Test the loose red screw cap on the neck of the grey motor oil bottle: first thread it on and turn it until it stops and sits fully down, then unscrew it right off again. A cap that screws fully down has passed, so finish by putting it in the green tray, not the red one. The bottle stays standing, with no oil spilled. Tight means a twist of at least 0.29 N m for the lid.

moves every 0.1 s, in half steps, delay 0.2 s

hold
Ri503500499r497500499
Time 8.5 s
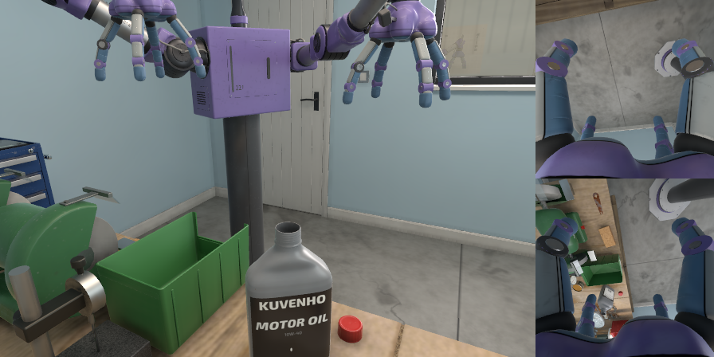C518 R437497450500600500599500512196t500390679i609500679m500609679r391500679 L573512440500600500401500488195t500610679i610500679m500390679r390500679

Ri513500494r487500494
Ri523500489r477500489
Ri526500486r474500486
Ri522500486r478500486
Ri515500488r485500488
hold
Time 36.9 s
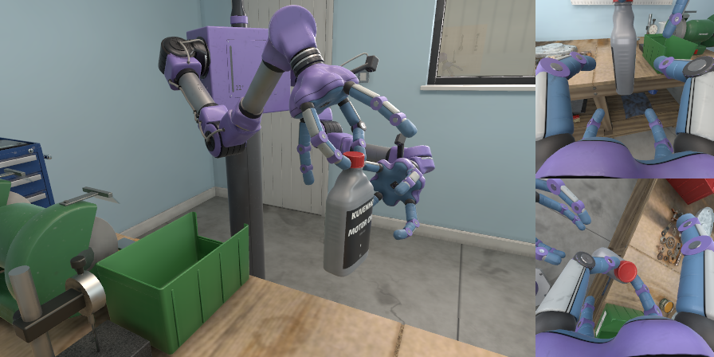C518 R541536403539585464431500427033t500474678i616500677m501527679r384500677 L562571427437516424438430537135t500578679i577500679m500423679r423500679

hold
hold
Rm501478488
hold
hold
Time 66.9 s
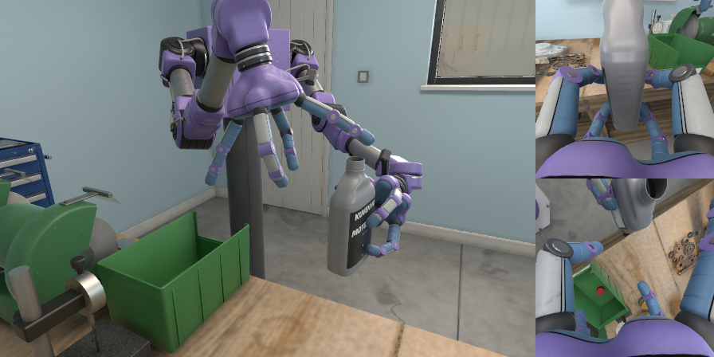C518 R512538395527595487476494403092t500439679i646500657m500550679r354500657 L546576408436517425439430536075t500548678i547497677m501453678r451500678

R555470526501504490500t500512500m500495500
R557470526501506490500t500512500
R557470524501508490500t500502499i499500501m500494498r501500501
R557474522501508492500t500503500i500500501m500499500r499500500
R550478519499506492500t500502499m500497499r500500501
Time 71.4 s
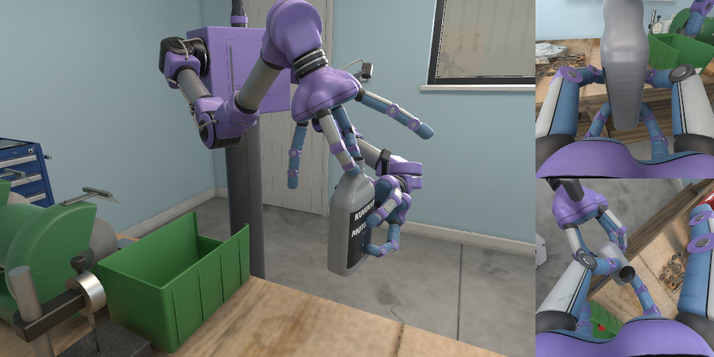C518 R542539403541590484464500407027t500478678i629500670m500524678r371500670 L546576408436517425439430536075t500548678i547497677m500453678r451500678

R500488500
R500488500
Ri496500501r504500502
hold
hold
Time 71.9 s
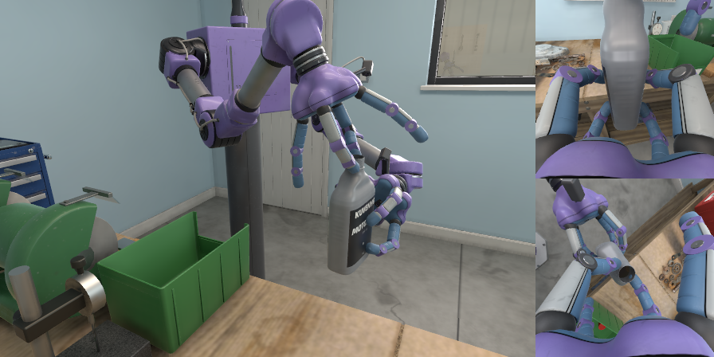C518 R542538403541590484464500407027t500478678i619500676m500524678r381500676 L546575408436516425439430537075t500548678i547498677m501454677r451500677

Lt501494498i493504498m496510497r508496498
Lt500499500i499501500m499501500r501499500
Lt500502500i502500500m500498500r498500500
Lt500503500i503500500m499496500r496499500
Lt500509500i509501500m498489500r490498500
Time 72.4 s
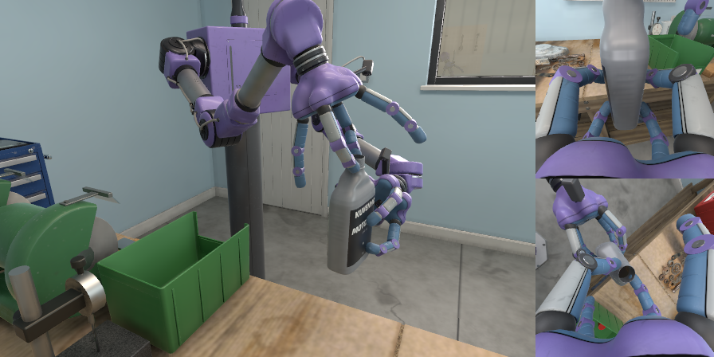C518 R542538403541590484464500407027t500478678i615500677m499524678r384500677 L546575408436516425439430537076t500549678i548497677m502454678r451502678

Lt500519500i520502501m497478501r479498501
Li517502501m498481501r483499501
Rt500514493m503479488 Lt500509500i510502501m499489501r490499501
Lt500501500r498500500
hold
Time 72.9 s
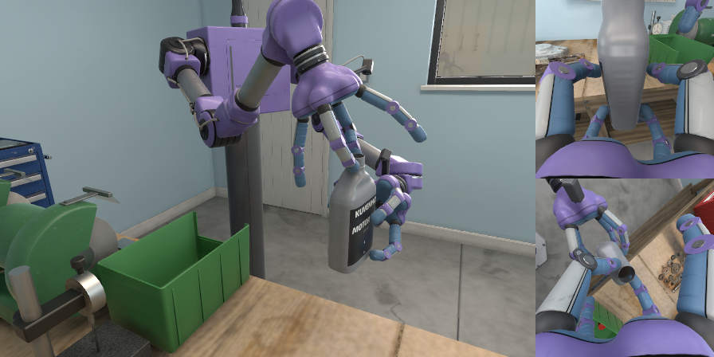C518 R542537403541590484464500407027t500478678i615500677m498524678r384500677 L546576408436516425439430537112t500567679i565499679m500435679r434500679

Lm500501500r501500500
R498496502
L505498506t500510500i510500500m500491500r491500500
L516492518r490500500
L530490535
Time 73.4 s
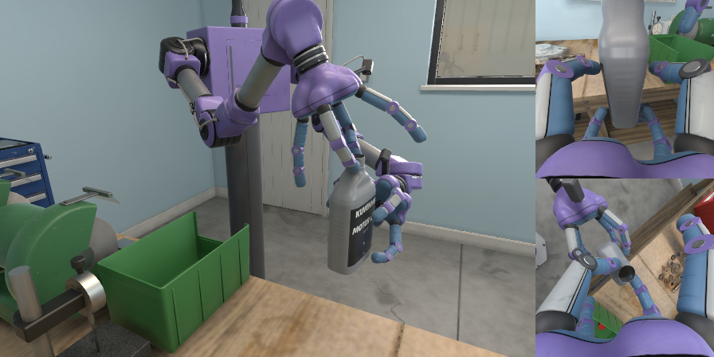C518 R542538403541590484464500407027t500477679i615500677m500524678r384500677 L546576408436516425439430537116t500568679i568500679m500432679r432500679

R498494498 L539488548
R496496496500502500500 L544488556498498500500
R493496493500504500500 L546488558m500499500
R491496489500508500500 L542490552
R488494481498512500500 L534492541
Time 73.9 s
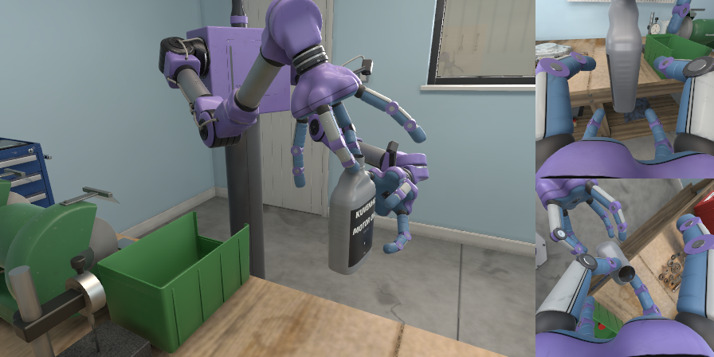C518 R542538402541590484464500407027t500477679i615500677m500524678r384500677 L554573417437517424438430536135t500578679i577500679m500423679r423500679

R481490474498514500500 L521494526
R474490466500516500500 L509498513
R470494459500518500500
R465496451498520500500
R460494444498520498500
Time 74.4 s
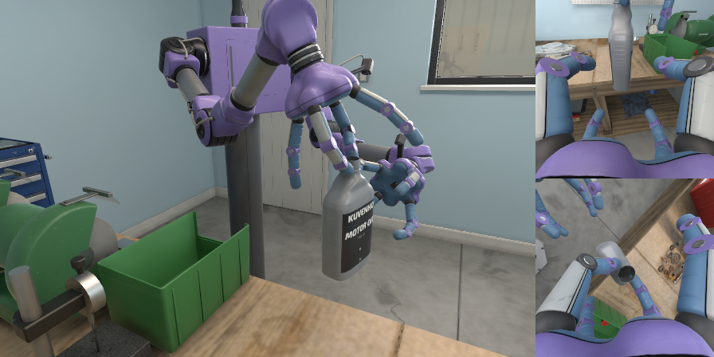C518 R538537396539590480454500411027t500477679i615500677m500524678r384500677 L562571427437516424438430536135t500578679i577500679m500423679r422500679

R457494438500522498500
R455494432500522500500
R455494432498522500500
R453494433498522500500
R453496433498522500500
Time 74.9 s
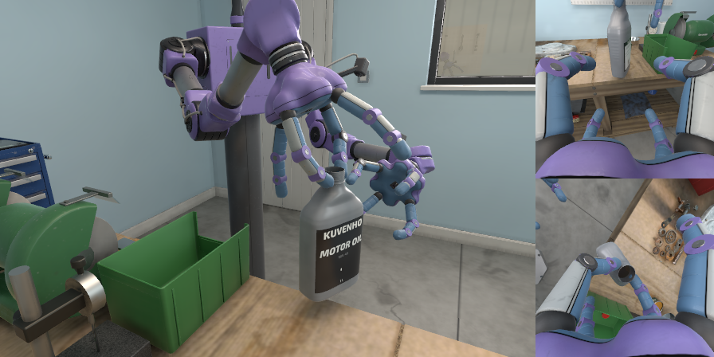C518 R527537380534590474438501422027t500477679i615500677m500524678r384500677 L562571427437516424439430536135t500578679i577500679m500423679r422500679

R455494434498522500500
R460496442498522500500
R464498447496520500500
R469502455496520500500
R476506464498518498500
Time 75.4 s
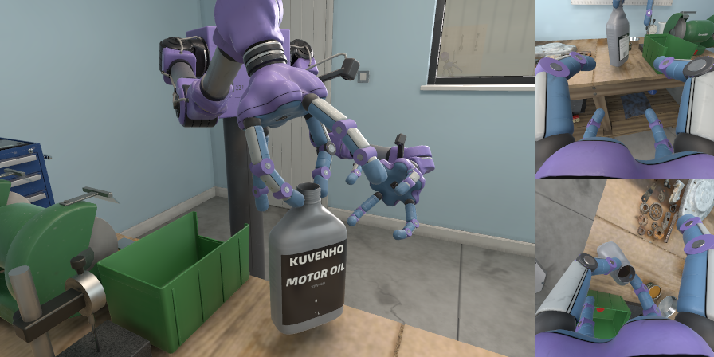C518 R515538362528590467423500436027t500477679i615500677m500524678r384500677 L562571427437516424439430536135t500578679i577500679m500423679r422500679

R481510472498514498500
R486512479498512500500
R491514487498510500500
R495516492498506500500
R498518496
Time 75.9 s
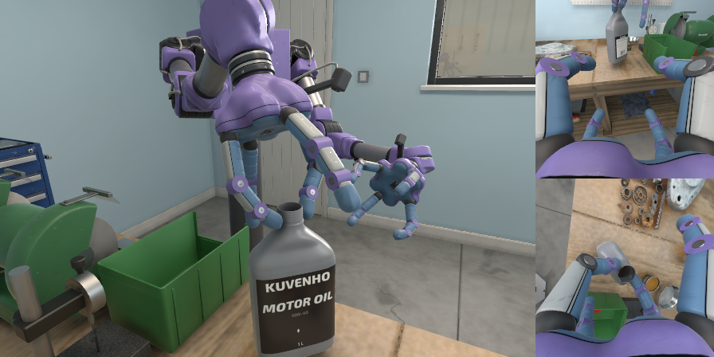C518 R509541352523590463414500448027t500477679i615500677m500524678r384500677 L562571427437516424439430536135t500578679i577500679m500423679r422500679

R500516498500502500500
R500512500
R500506502
R500504502
R500506500t500508496m501488495
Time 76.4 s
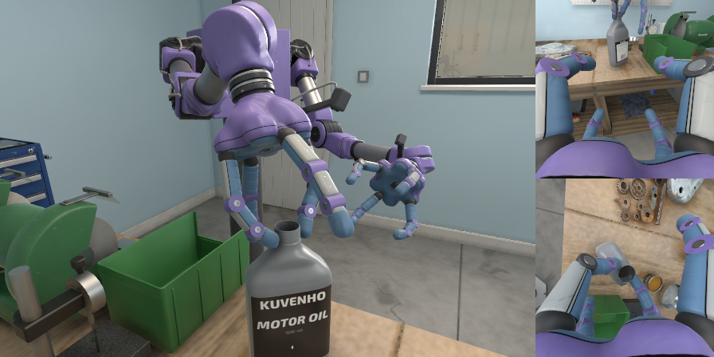C518 R508547351521590462413500451027t500477679i615500677m500524678r384500677 L562571427437516424439430536135t500578679i577500679m500423679r422500679

Rt500501500m499499500
R498502502t500498500m499502500
R498502502t500496500m499504500
R498502500t500490499i507500497m499509499r493500496
Rt500486499i518500490m500512500r483500491
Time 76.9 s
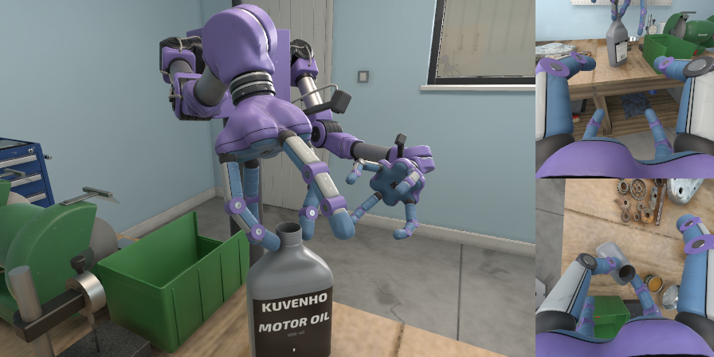C518 R508547351522590461413500451030t500476679i615500677m501525679r384500677 L562571427437516424439430536135t500578679i577500679m500423679r422500679

Rt500490500i518500490m500509501r480500488
Rt500496500i516500490r484500490
Ri512500492m500501500r486500490
Rt500501500i510500493r489500492
Ri508500494
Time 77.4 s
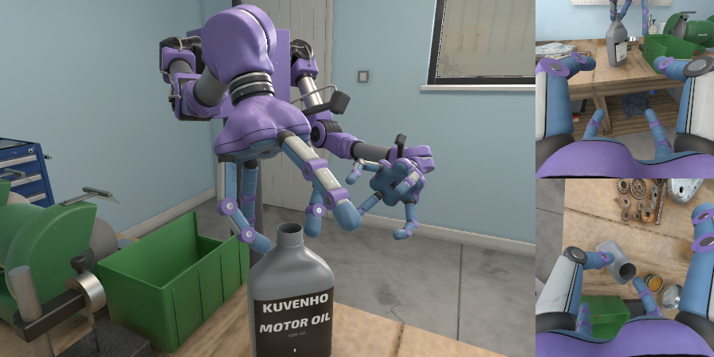C518 R508547351521590461413500451055t500462679i634500667m500537679r366500667 L562571427437516424439430536135t500578679i577500679m500423679r422500679

R502500500i505500496r497500497
hold
Ri501500499r497500497
hold
hold
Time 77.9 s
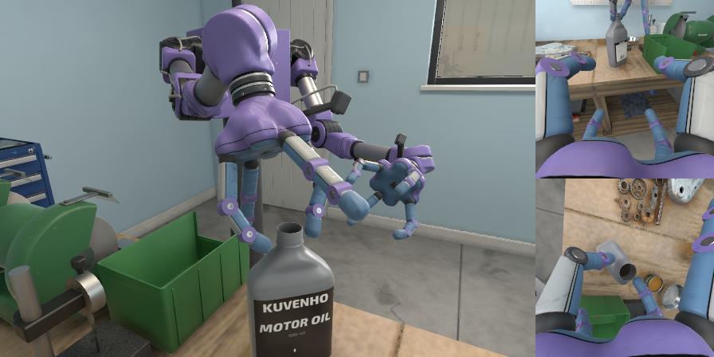C518 R508547351521590462413500451054t500463679i646500658m500536679r357500661 L562571427437516424439430536135t500578679i577500679m500423679r422500679

R498494502t500489500m500512500
R497486506502500500500t500487500i502500498m500513500r496500496
R495474511
R492462515
R483450532
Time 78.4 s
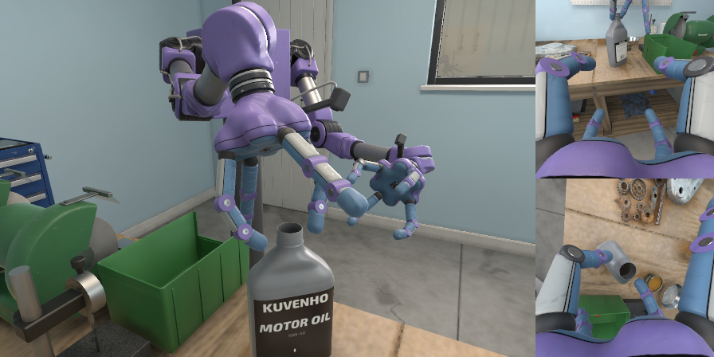C518 R508546352522590462413500451070t500455679i644500659m500544679r357500660 L562571427437516424439430536135t500578679i577500679m500423679r422500679

R471448549r497500497
R462464564
R458482575r497500497
R458492577
R459494573
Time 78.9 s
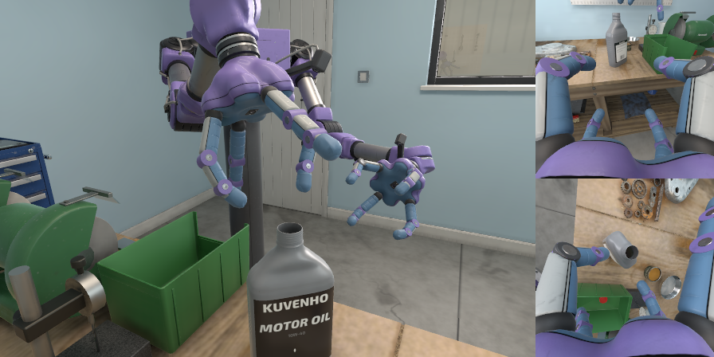C518 R502534362522590461413500451080t500450679i644500659m500549679r357500660 L562571427437516424439430537135t500578679i577500679m500423679r422500679

R466496560r497500497
R473498545
R485498526
Rr497500497
hold
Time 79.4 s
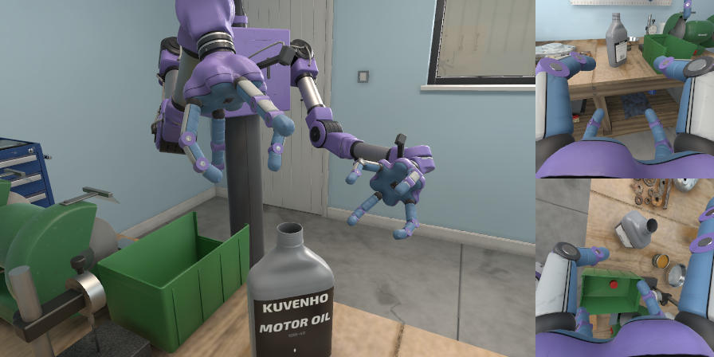C518 R493532379522589461413500451080t500450679i644500659m500549679r358500661 L562571427437516424439430537135t500578679i577500679m500423679r422500679

R500500500r497500497
Rr497500497
Rr497500497
Rr494500494
hold
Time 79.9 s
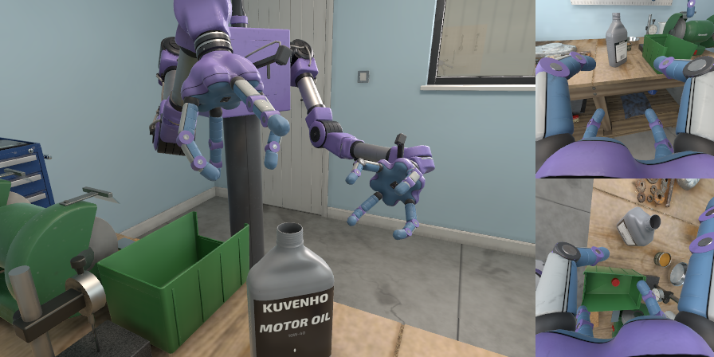C518 R492532381522590462413500451080t500450679i644500659m500549679r360500663 L562571427437516424439430536135t500578679i577500679m500423679r422500679

hold
hold
hold
hold
hold
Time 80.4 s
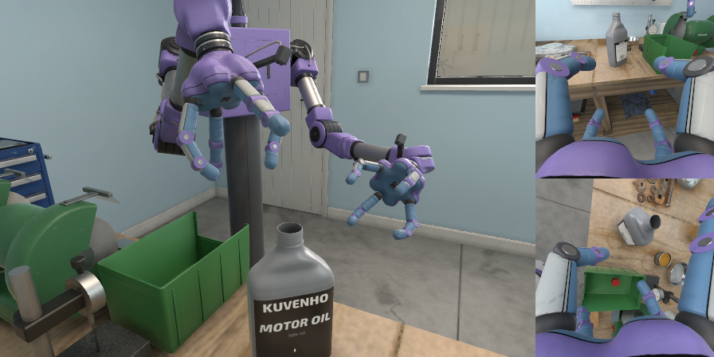C518 R492532380522590462413500451080t500450679i644500659m500549679r360500663 L562571427437516424439430536135t500578679i577500679m500423679r422500679

done
